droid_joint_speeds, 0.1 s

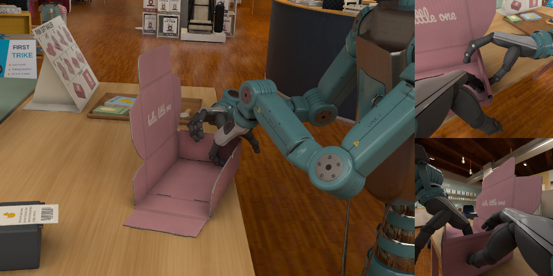R joints 24 26 -16 92 100 -52 -28, 510 -97 845, -7 83 -56, 80 38 46, 65, tips 17 6 125, 21 86 125, 4 86 126. L joints 45 7 -51 101 34 -87 69, 439 -78 818, -38 -46 -80, -92 9 38, 85, tips 15 2 124, 21 -104 124, 5 -92 125. Torso joints 246. Base. Camera 578 1314 1310, -4 -95 -31, -100 2 6

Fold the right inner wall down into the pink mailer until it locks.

[0.00, 0.00, 0.00, 0.00, 0.00, 0.00, 0.00, 0.47, 0.000, 0.000, 0.000, 0.000, 0.000, 0.000, 0.000, 0.000, 0.000, 0.00, 0.00, 0.00, 0.00, 0.00, 0.00, 0.00, 0.14, 0.000, 0.000, 0.000, 0.000, 0.016, 0.002, -0.008, -0.015, 0.002, 0.000, 0.000, 0.000, 0.00]
